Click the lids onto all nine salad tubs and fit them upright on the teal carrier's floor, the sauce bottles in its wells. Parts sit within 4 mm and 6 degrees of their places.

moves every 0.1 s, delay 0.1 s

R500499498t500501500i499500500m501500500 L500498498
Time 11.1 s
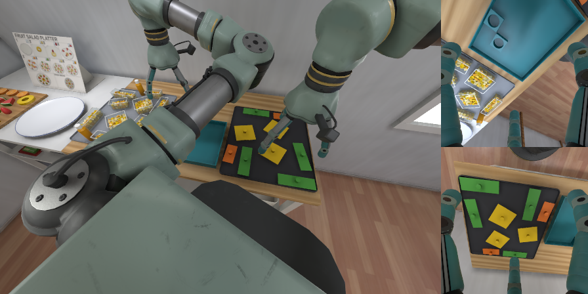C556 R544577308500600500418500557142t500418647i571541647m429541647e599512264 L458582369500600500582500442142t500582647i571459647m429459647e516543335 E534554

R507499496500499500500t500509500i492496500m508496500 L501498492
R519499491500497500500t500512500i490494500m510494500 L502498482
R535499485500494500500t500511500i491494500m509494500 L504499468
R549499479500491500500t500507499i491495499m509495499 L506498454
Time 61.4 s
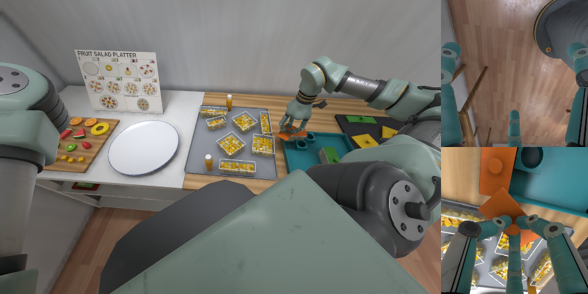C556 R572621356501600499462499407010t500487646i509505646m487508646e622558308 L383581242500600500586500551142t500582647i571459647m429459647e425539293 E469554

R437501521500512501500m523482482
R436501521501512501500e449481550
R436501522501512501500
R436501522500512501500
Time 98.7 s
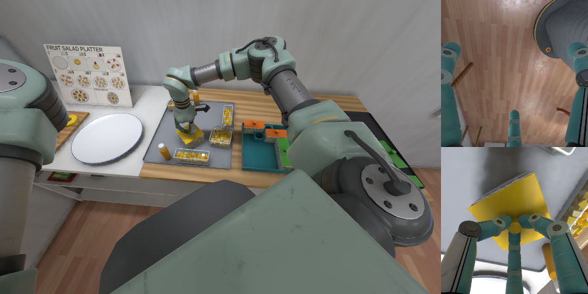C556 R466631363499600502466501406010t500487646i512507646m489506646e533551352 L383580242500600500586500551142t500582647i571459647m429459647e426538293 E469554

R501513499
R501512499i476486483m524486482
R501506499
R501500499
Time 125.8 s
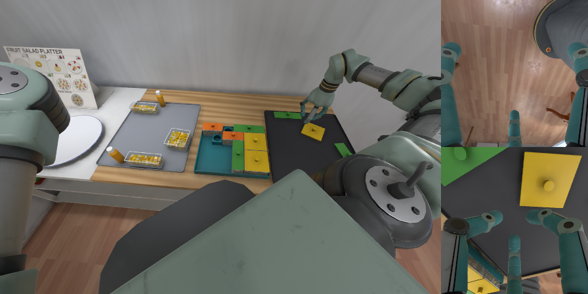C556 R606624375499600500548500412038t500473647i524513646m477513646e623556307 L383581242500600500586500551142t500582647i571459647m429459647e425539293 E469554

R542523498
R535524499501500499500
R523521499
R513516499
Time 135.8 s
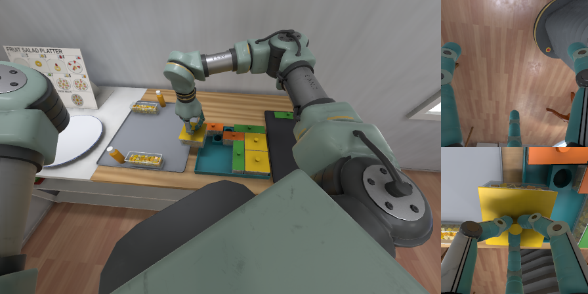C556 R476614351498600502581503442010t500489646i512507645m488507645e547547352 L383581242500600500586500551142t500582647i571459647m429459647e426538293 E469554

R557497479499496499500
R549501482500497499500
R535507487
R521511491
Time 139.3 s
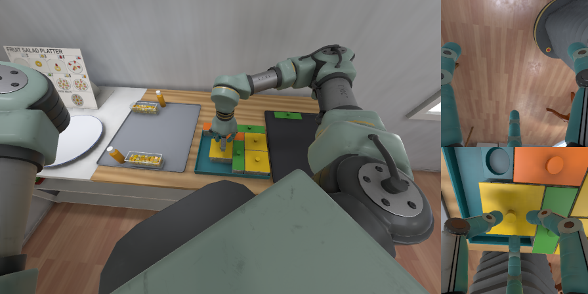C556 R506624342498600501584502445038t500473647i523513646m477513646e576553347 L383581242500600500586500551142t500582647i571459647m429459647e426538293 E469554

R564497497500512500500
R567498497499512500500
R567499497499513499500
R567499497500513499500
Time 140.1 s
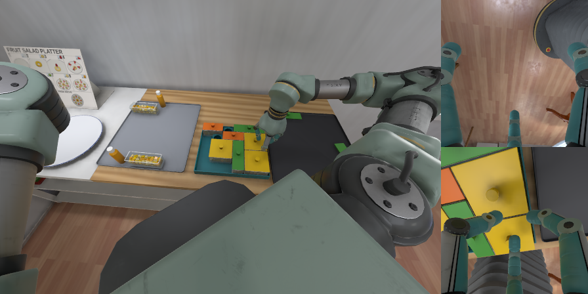C556 R552623340499600500563501423038t500473647i524513646m477514646e620555312 L383581242500600500586500551142t500582647i571459647m429459647e426539293 E469554

R567504497500513500500e533508440
R566504497500513500500e527506443
R567504497500512499500e522503446
R567504497500512499500e517503450
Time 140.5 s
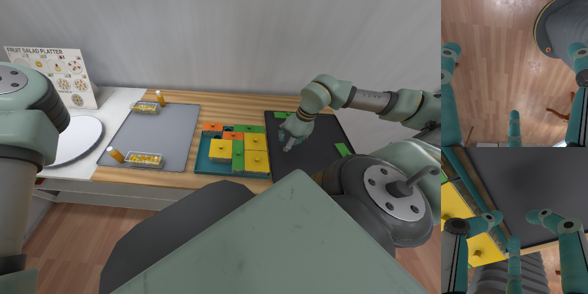C556 R573625339498600500552501415038t500473647i524513646m477514646e629557296 L383581242500600500586500551142t500582647i571459647m429459647e425539294 E469554

R567504497500512499500e513501455
R567504497500513499500e509502461
R567504497500513499500
R567504496500513499500
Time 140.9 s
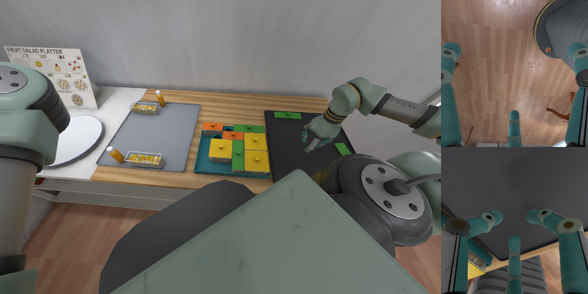C556 R599627338499600500537501407038t500473647i524513646m477514646e634558276 L382581242500600500586500551142t500582647i571459647m429459647e425539294 E469554

R567505496500512499500
R567505497500512499500e502499483
R566506497500512499500e501503488
R565507497500512499500e500506493
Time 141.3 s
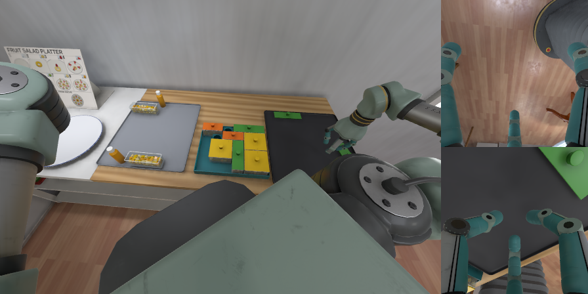C556 R623629337499600500522500403038t500473647i524513646m477514646e635557268 L382581242500600500586500551142t500582647i571459647m429459647e425539294 E469554

R559509497500511499500
R551510497500510499500
R535513497500507499500
R521513498
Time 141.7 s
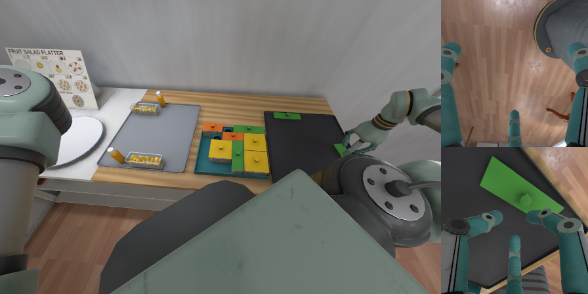C556 R641634336499600499511500401038t500473647i524513646m477514646e635560268 L382582242500600500586500551142t500582647i571459647m429459647e425540294 E469554

R509509499
R503504499
hold
hold
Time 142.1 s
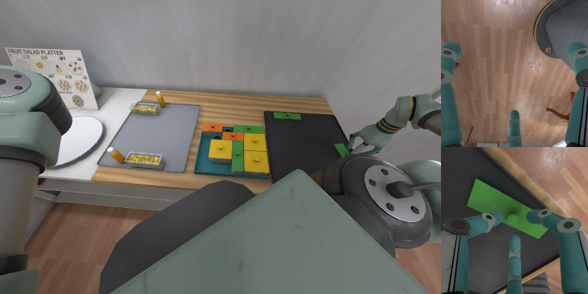C556 R647638336500600499507499400038t500473647i524513646m477514646e634561269 L382582242500600500586500551142t500582647i571459647m429459647e425540294 E469554

hold
hold
hold
R499498499
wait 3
R499505499t500505500i496498500m503498500
R498512499
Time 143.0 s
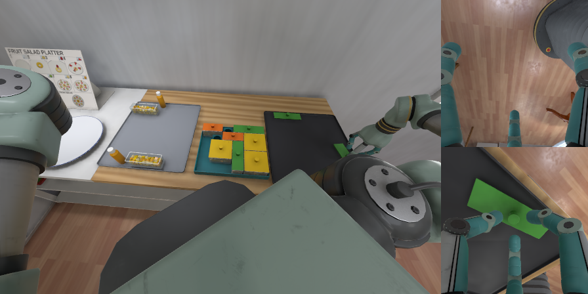C556 R647638336500600500508500400036t500474647i523513647m477513646e634561269 L382582242500600500586500551142t500582647i571459647m429459647e425540294 E469554

R498515499t500505500i496498500m503498500
R499513499t500505500i496498500m503498500
R500508499501500500500t500505500i496498500m503498500
R500503498t500505500i496498500m503498500
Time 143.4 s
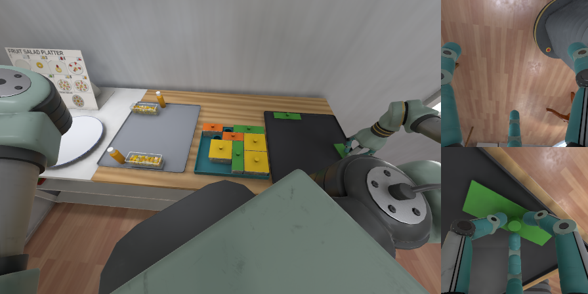C556 R646643336500600500508500400025t500481647i518510647m481511646e634563270 L382582242500600500586500551142t500582647i571459647m429459647e425540294 E469554

Rt500505500i496497500m503498500
Rt500505500i496497500m503498500
Rt500505500i496497500m504498500
Rt500505500i495498500
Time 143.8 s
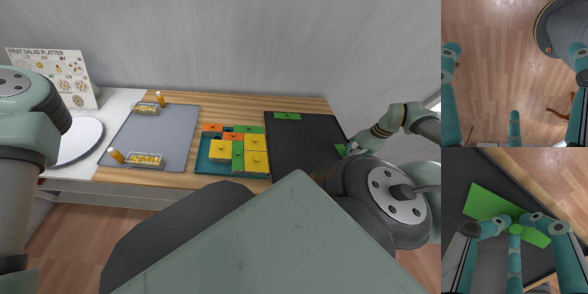C556 R646644336500600500507500400016t500487647i514508647m484509646e634564270 L382582242500600500586500551142t500582647i571459647m429459647e425540294 E469554

Rt500504498i495497497m504498498
Rt500511494i485492491m514492492
Rt500518488i477486483m523487484
R499496499t500520488i475485482m525485483
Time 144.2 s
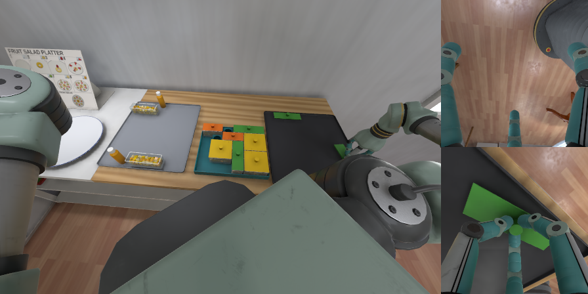C556 R646644336500600500507500400010t500490646i511506646m486508645e634564270 L382582242500600500586500551142t500582647i571459647m429459647e425540294 E469554

R498487499t500518488m524486483
R495477499t500518489i476487483
R485473498500498500500e501491494
R471475497500495500500
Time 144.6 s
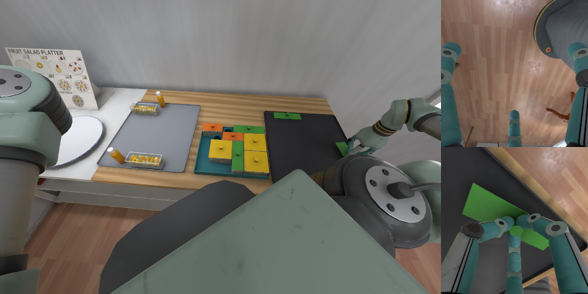C556 R645638336500600500508500400009t500491645i511506645m486508645e634561268 L382582242500600500586500551142t500582647i571459647m429459647e425540294 E469554

R455480497500492500500
R443485497499490500500
R437487497499489501500e500497505
R434488497499489501500e499500511
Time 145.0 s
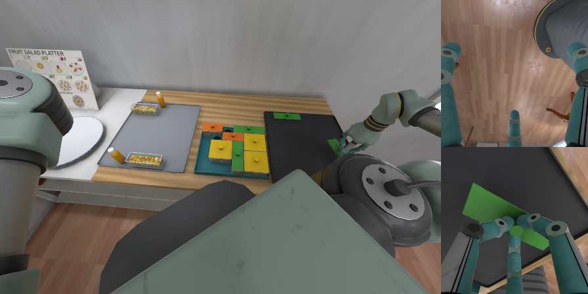C556 R630633336501600500517500401009t500491645i511506645m486508645e635559267 L382583242500600500586500551142t500582647i571459647m429459647e425540294 E469554

R434487496500489501500e499499513
R434487496500488501500e498498519
R434488496500488501500e496499527
R434488497499488501500e495499533
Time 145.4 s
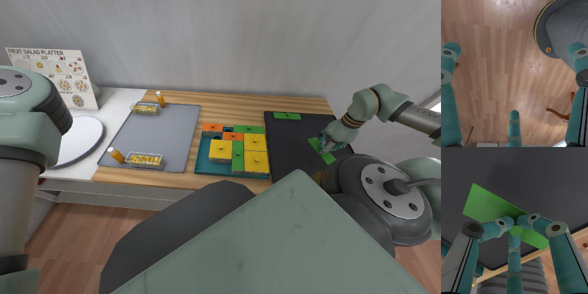C556 R604629335500600500533500405009t500491645i511506645m486508645e634558273 L382582242500600500586500551142t500582647i571459647m429459647e425540294 E469554

R434487497499489501500e493500538
R434487497499489501500e489499545
R434487497500489501500e486500548
R434488496500488501500
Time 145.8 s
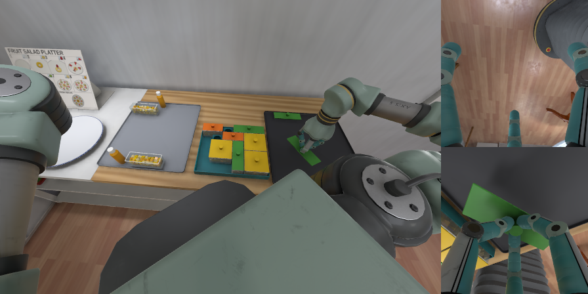C556 R584625335500600499544499410009t500491645i511506645m486508645e633558283 L382582242500600500586500551142t500582647i571459647m429459647e425540294 E469554

R434488496500488501500
R433489496499488501500
R433492497499489501500
R433495497500489501500
